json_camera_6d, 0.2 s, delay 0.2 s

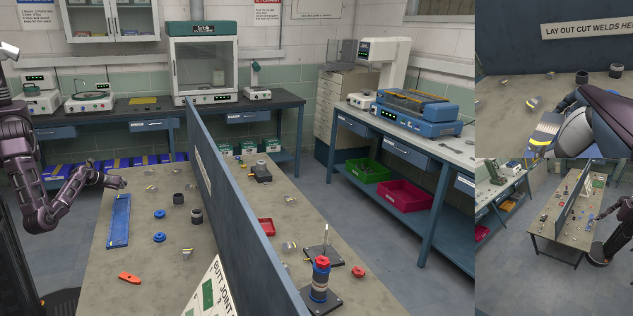R -547 120 1518, 1 38 93, 100 0 -1, 33, tips 10 6 104, 12 67 105, 5 38 53, -9 36 47, -19 35 42. Base. Camera 812, -1 -92 -40
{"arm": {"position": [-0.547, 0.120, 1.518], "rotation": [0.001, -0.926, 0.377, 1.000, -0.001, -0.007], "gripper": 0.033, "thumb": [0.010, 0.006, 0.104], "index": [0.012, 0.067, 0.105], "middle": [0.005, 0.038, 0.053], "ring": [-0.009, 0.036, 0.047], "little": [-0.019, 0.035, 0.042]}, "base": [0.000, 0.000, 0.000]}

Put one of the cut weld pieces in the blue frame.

{"arm": {"position": [-0.547, 0.120, 1.519], "rotation": [0.002, -0.926, 0.378, 1.000, -0.001, -0.007], "gripper": 0.018, "thumb": [0.013, 0.027, 0.102], "index": [0.014, 0.046, 0.101], "middle": [0.005, 0.038, 0.053], "ring": [-0.009, 0.036, 0.047], "little": [-0.018, 0.035, 0.042]}, "base": [-0.001, -0.013, 0.009]}
